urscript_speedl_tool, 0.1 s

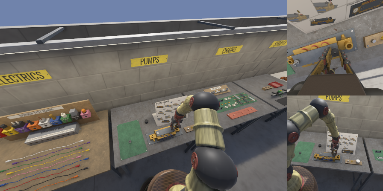R 318 949 500, 0 100 0, 100 0 4, 26. Base. Camera 1058, 0 69 72, 100 0 0

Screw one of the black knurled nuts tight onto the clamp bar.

speedl(in_tool([0.000, 0.000, 0.000, 0.01, 0.01, 2.10]), a=5)
rq_move(254)
set_base([0.000, 0.000, 0.00])
